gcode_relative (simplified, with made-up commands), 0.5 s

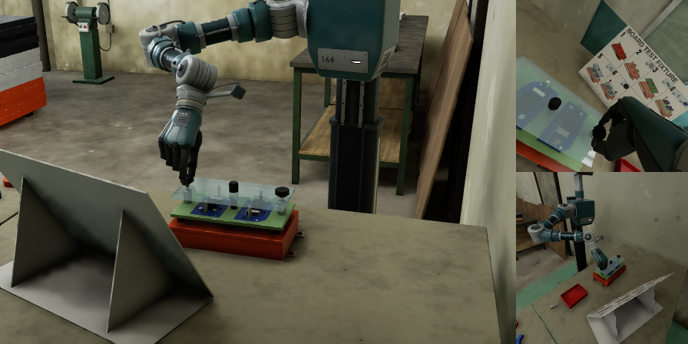R 582 -152 133, 0 -2 -100, 98 20 0, 12, tips 15 28 124, 15 66 125, 6 44 69, -10 40 61, -21 40 55. Base. Camera 1604 542 624, -83 -43 -37, -46 89 0

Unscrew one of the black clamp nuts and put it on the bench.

G91 G1 X0.4 Y-1.4 Z11.5 A0.2 B-0.2 C7.2 S0.0
M100 (index) 0.4 -1.0 -0.5
M100 (middle) 0.1 0.1 -4.9
M100 (ring) 0.1 1.1 -3.2
M100 (little) -1.0 0.8 -3.5
